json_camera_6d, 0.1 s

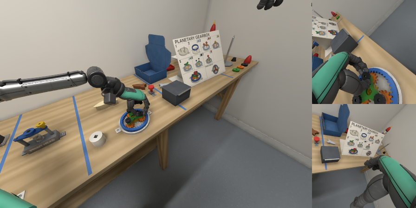R 238 -188 188, 6 75 66, 9 -66 74, 96, tips 15 -12 123, 21 106 124, 4 106 125, -13 107 122, -28 104 102. L -71 39 466, 5 76 65, -90 32 -30, 16, tips 16 -32 124, 24 -63 125, 6 -63 124, -10 -41 56, -22 -42 51. Base. Camera 385, -7 -75 -66
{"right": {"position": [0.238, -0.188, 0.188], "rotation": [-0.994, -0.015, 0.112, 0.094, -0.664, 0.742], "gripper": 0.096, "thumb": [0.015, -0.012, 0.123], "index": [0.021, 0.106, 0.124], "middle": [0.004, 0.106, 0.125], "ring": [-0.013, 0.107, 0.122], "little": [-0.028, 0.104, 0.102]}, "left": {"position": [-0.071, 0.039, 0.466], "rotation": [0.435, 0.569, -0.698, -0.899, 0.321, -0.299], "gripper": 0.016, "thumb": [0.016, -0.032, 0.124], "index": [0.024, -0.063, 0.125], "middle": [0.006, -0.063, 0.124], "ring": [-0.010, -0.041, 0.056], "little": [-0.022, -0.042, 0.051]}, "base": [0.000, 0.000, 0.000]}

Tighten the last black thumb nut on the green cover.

{"right": {"position": [0.238, -0.188, 0.188], "rotation": [-0.994, -0.015, 0.112, 0.093, -0.663, 0.743], "gripper": 0.096, "thumb": [0.015, -0.012, 0.123], "index": [0.021, 0.106, 0.124], "middle": [0.004, 0.106, 0.125], "ring": [-0.013, 0.107, 0.122], "little": [-0.028, 0.104, 0.102]}, "left": {"position": [-0.072, 0.039, 0.468], "rotation": [0.036, 0.655, -0.755, -0.998, 0.065, 0.008], "gripper": 0.001, "thumb": [0.016, -0.056, 0.114], "index": [0.022, -0.051, 0.121], "middle": [0.006, -0.052, 0.120], "ring": [-0.010, -0.043, 0.055], "little": [-0.022, -0.042, 0.051]}, "base": [0.000, 0.000, 0.000]}
